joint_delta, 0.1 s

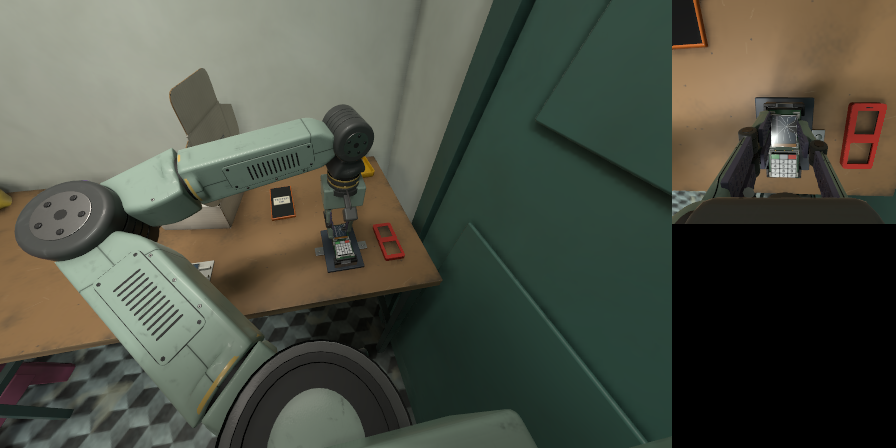R joints -51 104 73 126 73 95 103, 598 -89 55, 8 2 -100, 0 -100 -2, 33. Torso joints 501. Base. Camera 234 -14 470, 66 -12 -74, -18 -98 0

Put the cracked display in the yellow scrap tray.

R505509487484487510506495 B500500500
